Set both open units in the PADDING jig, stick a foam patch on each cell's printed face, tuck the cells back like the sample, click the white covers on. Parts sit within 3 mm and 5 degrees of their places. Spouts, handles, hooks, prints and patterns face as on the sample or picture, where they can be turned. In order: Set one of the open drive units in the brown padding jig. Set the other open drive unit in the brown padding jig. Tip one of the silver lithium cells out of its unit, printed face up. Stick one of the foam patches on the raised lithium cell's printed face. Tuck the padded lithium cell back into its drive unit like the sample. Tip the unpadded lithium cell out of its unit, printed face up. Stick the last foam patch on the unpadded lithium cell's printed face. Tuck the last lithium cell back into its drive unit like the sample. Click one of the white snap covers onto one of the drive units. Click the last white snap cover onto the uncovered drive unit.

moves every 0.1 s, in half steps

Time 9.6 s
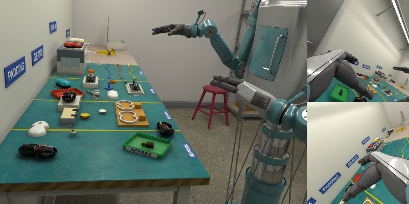C518 R510518570420524445443499582096t515488623i521606624m504606625e615554595 L558545437475516596590541516096t515512623i521394624m504394625e656523396

hold
Lm500502500
Li498500500m500519499
Li496500500m500544485
Li495500500m501555462
Lm502542456
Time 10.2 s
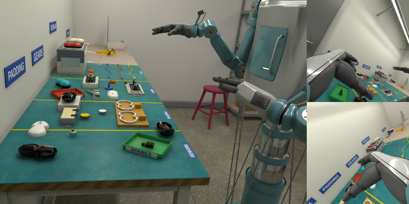C518 R510518570420524445443499582096t515488623i521606624m504606625e615554595 L558545437475516596590541516077t515512623i517395624m505446600e656523396

Li498500500m502519468
Lm501505486
Lm500502493
Lm500500495
Rm500498500
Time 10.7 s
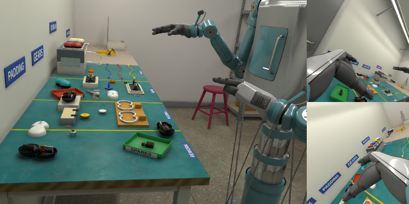C518 R510518570420524445443499582096t515488623i521606624m504606625e615554595 L558545437475516596590541516072t515512623i516395624m506457575e656523396

Ri498500500m500481499
Ri496500500m500456485
Ri495500500m501444462
Rm502458456
Ri498500500m502481468
